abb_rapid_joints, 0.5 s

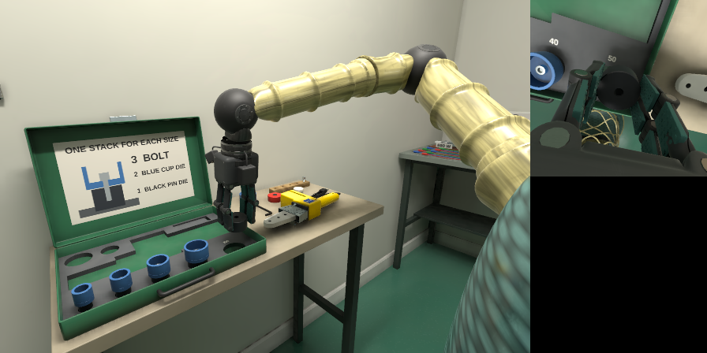R joints 135 49 57 124 -71 -78 80, 605 -193 885, 10 -3 -99, -26 -97 0, 45. Torso joints 406. Base. Camera 202 214 1142, 59 -76 -28, -79 -61 -2
MoveAbsJ [134.7,49.3,57.4,123.5,-70.6,-77.5,79.7], vmax, fine, tool0;
g_MoveTo 45.2;
Set_torso [406.3];
Set_base [0.0,0.0,0.0];

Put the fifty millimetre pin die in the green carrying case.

MoveAbsJ [132.9,47.7,56.5,126.0,-73.5,-74.0,83.7], vmax, fine, tool0;
g_MoveTo 35.6;
Set_base [-0.1,0.0,0.0];
